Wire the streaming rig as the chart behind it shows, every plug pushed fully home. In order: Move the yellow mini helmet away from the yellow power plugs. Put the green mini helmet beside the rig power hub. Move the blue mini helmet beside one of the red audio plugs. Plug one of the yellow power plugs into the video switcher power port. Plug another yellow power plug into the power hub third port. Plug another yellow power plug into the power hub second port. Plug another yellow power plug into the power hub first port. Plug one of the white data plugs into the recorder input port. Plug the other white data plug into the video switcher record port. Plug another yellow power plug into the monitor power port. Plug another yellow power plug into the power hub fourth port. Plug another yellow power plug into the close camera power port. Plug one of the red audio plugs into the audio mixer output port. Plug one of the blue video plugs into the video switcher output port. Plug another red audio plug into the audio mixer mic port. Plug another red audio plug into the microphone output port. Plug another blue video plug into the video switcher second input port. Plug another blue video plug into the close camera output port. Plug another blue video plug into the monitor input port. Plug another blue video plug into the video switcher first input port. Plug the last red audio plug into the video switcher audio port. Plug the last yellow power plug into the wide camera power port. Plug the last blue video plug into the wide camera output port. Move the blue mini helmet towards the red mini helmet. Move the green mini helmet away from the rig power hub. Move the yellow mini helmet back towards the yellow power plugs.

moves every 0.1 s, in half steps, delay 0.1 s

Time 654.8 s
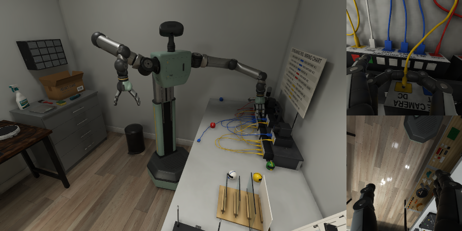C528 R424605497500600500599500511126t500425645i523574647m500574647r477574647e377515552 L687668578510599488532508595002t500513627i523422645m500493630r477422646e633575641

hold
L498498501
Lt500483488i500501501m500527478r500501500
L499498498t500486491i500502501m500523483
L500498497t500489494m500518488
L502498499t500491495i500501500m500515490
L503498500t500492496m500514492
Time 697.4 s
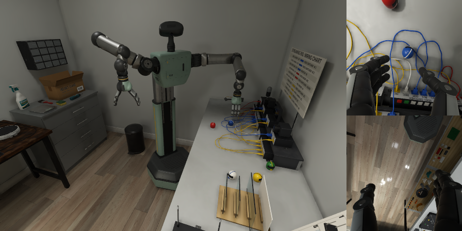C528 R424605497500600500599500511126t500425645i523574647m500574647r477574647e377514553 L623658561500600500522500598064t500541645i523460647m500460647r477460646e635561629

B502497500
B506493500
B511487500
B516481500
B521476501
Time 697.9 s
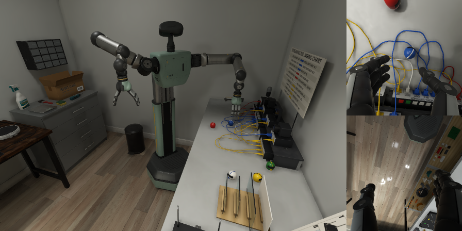C528 R423605494500600500599500511126t500425645i523574647m500574647r477574647e376514549 L623658558500600500522500598064t500541645i523460647m500460647r477460646e633561625

B525472501
B528468501
B531464500
B535459500
B538456501
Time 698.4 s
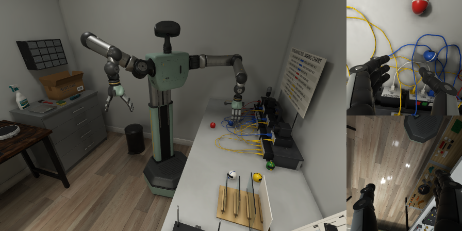C528 R417605473500600500599500512126t500425645i523574647m500574647r477574647e369514528 L616658537500600500522500598064t500541645i523460647m500460647r477460646e627561605

B540454501
B542451501
B544449501
B545447501
B546447501
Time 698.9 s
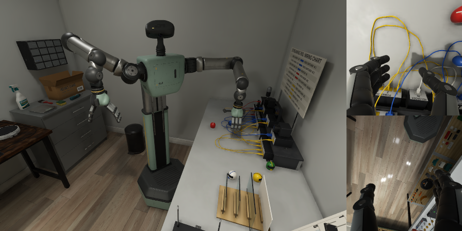C528 R406605439500600500599500512126t500425645i523574647m500574647r477574647e359514494 L606658504500600500521500598064t500541645i523460647m500460647r477460646e616561572

B547446501
B546446500
B546446500
B545447501
B544449501
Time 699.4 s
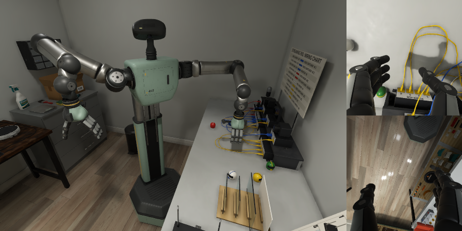C528 R395605402500600500599500512126t500425645i523574647m500574647r477574647e348514457 L594658467500600500521500598064t500541645i523460647m500460647r477460646e605561536

B542452501
B539455501
B536457501
B532462501
B530466500
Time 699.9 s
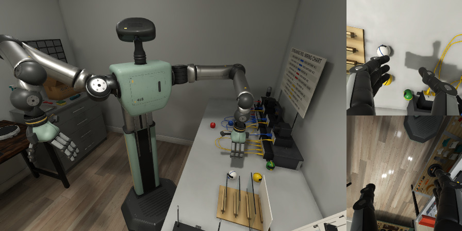C528 R385605368500600500599500513126t500425645i523574647m500574647r477574647e338514424 L584658434500600500521500598064t500541645i523460647m500460647r477460646e594561503

B526470500
B522474501
B518479501
B513485500
B509490500
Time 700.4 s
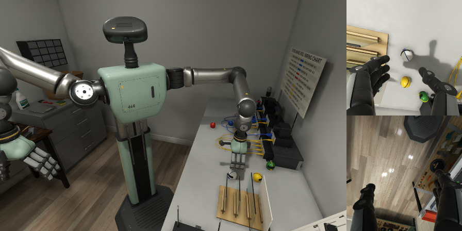C528 R379605348500600500599500513126t500425645i523574647m500574647r477574647e332514404 L578658415500600500521500598064t500541645i523460647m500460647r477460646e588561484

hold
hold
hold
hold
hold
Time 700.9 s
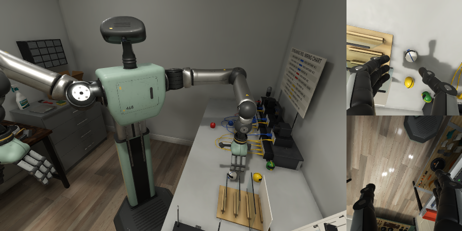C528 R378605346500600500599500513126t500425645i523574647m500574647r477574647e331514401 L577658412500600500521500598064t500541645i523460647m500460647r477460646e587561481

hold
hold
hold
hold
L520506508500480500500
